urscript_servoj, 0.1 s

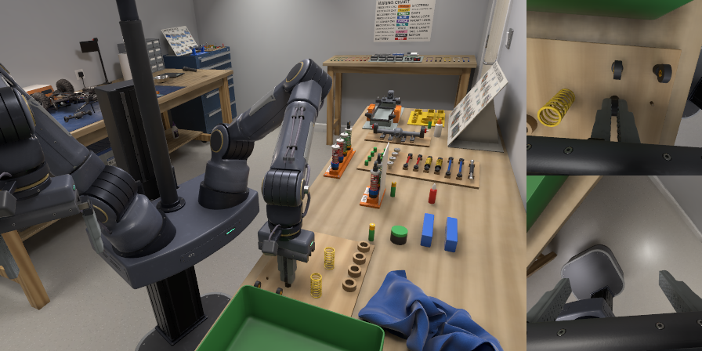R joints -26 -12 -34 100 -26 87 16, 310 -379 254, 0 1 -100, -39 -92 -1, 110. L joints -7 54 33 91 -49 65 -11, 460 -13 38, 0 0 -100, -96 -28 0, 7. Torso joints 504. Base. Camera 854 -449 589, -64 62 -45, 72 69 -7
servoj([-0.4599, -0.2055, -0.5999, 1.7521, -0.4553, 1.5141, 0.2788]) # right
rq_move(0) # right
servoj([-0.1271, 0.9344, 0.5812, 1.5811, -0.8593, 1.1271, -0.1950]) # left
rq_move(239) # left
set_torso([0.504])
set_base([0.000, 0.000, 0.0000])

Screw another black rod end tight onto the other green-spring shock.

servoj([-0.1324, 0.9032, 0.5975, 1.5670, -0.8317, 1.1664, -0.2114]) # left
rq_move(255) # left
set_base([0.000, 0.000, 0.0002])
